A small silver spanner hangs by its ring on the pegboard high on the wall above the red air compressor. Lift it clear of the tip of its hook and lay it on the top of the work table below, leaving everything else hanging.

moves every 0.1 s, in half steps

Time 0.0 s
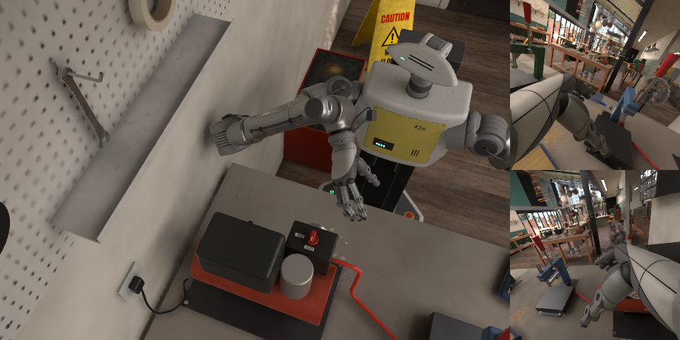C558 R562746385560566455452485414104t509490633i525612635m507613635r489613631e472761447 L670771340424554464465513593104t509510633i525388635m506387635r489387631e742817412

R498498504 L498498504
E497490
E491466
E482432
E474398
E467374
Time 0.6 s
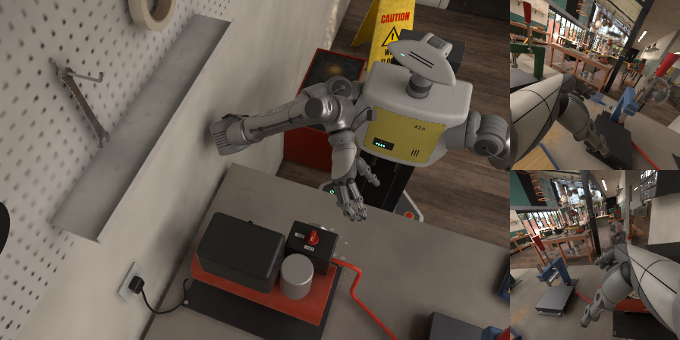C558 R562745385560566455452485414104t509490633i525612635m507613635r489613631e472761447 L670771340424554464465513593104t509510633i525388635m506387635r489387631e742817412

E465366
E467375
E474400
E484437
hold
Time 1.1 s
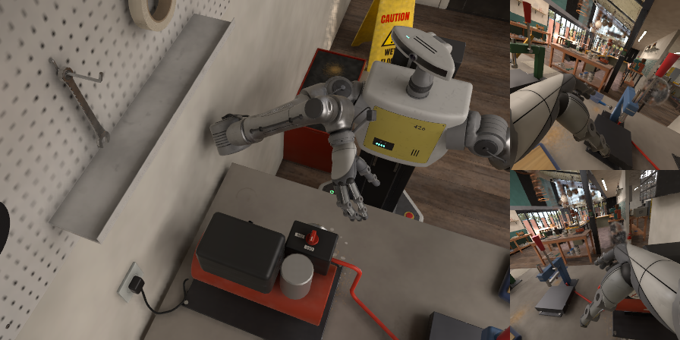C558 R562745385560566455452485414104t509490633i525612635m507613635r489613631e472761447 L670771340424554464465513593104t509510633i525388635m506387635r489387631e742817412

hold
hold
hold
hold
hold
R494498501501508498500t500501500i500499500m500498500r500498500
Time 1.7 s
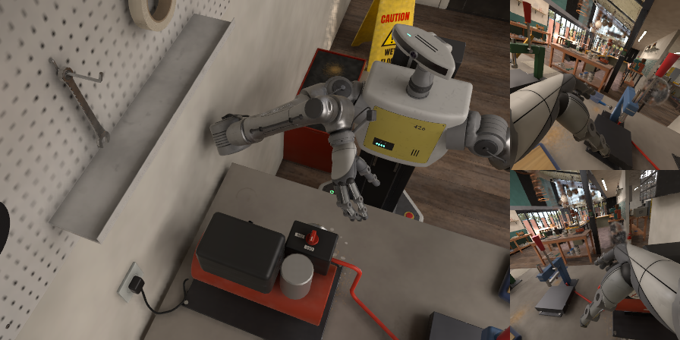C558 R562745385560566455452485414104t509490633i525612635m507613635r489613631e472761447 L670771340424554464465513593104t509510633i525388635m506387635r489387631e742817412

R490496498501514496500t501505501i500495501m500495500r500495500
R487494498502518494500t501508500i500492500m500492500r500492500
R487492498503520495500t502510500i500490500m500490500r500490500
R487492498505522493500t502510500i500490500m500489500r500490500
R485492497505526493500t502510500i500490500m500489500r500490500
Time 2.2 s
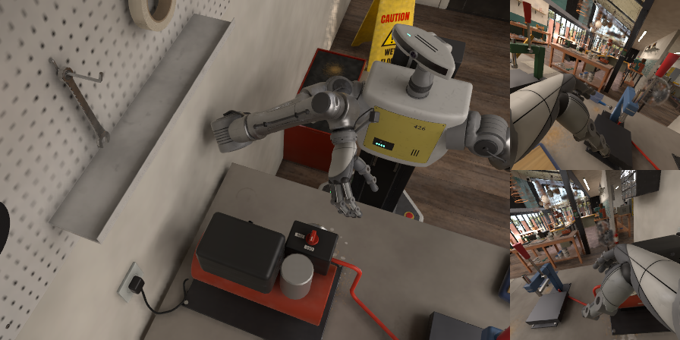C558 R558744383555565447437490423079t511503634i525598636m506599635r489599631e473757446 L670771340424554464465513593104t509510633i525388635m506387635r489387631e742817412

R482490495506532492500t502510500i500490500m500489500r500489500
R479488492507536493500t502510500i500490500m500490500r500489500e517452493
R479488492507538493500t502511500i500490500m500490500r500489500e514434507
R477488494507538493500t502511501i500489500m500489500r500490500e516422519
R475486495507538493500t502510501i500489500m500489500r500489500e520422521
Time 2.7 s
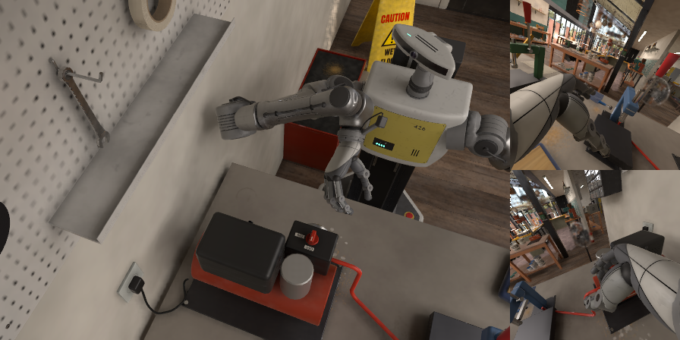C558 R553742380540565436415500447045t514520634i525581636m506581635r489582631e477743446 L670771340424554464465513593104t509510633i525388635m506387635r489387631e742817412

R476486493508538496500t501508500i500495500m500495500r500495500e526424515
R475486490508538496500t500503500i500496500m500495500r500495500e530428513
R477486491508540496500m500499500e534428511
R476486493508538496500t500506498i500494499m500497499e535434510
R474486492507538497500t500501500i500499500m500499500e539436507
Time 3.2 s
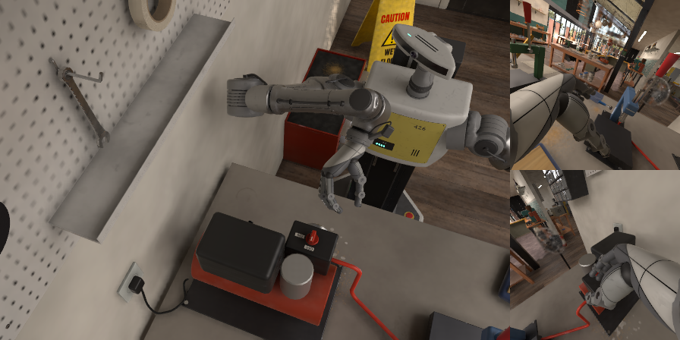C558 R546739377522568430403506475033t515526634i525575635m506576635r489576631e484724450 L670771340424554464465513593104t509510633i525388635m506387635r489387631e742817412

R472486491508538498500e541440507
R472486491508540498500e545442505
R472484491508540498500e548444504
R472482491507540500500t500501500e550446501
R471482489506538502500e553450500
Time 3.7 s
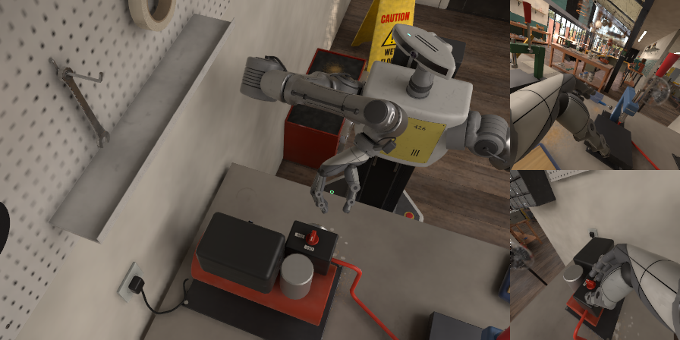C558 R538735373496573432401508514033t514526634i525575636m506575635r489575631e496709452 L670771340424554464465513593104t509510633i525388635m506387635r489387631e742817412

R468484490506538502500e556454500
R466484489507538505500e557456498
R465482488505540506500e562458495
R464480489504538508500e563462493
R461480490503538507500e565466491
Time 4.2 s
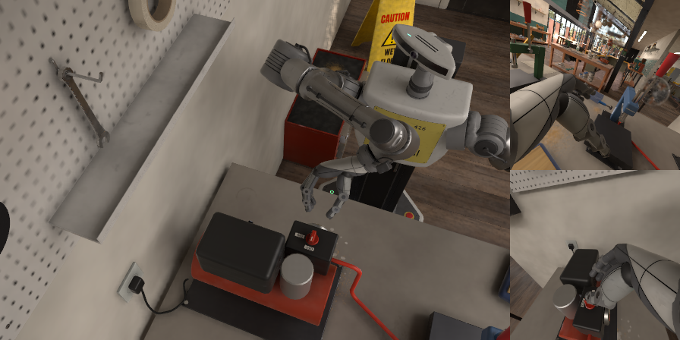C558 R528731370471576442411502546032t515526634i525575636m506575635r489575631e510698452 L670771340424554464465513593104t509510633i525388635m506387635r489387631e742817412

R458478490502538508500e565470487
R455478491501538513500e567476484
R454478490500538514500e570482480
R451478490497536518500e568486479
R447476492495534518500e564490478
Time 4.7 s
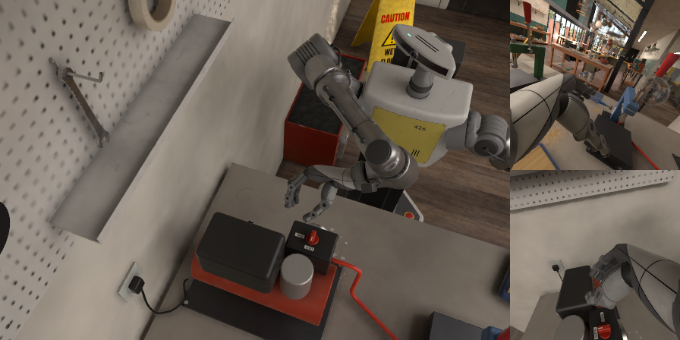C558 R515726367445571456432493573032t515526634i525575636m506575635r489575631e527692449 L670771340424554464465513593104t509510633i525388635m506387635r489387631e742817412

R443476494492532521500e551500472
R437474495490530525500e534510468
R436476494489528526500e522516464
R432476492486526527500
R431474491484522530500
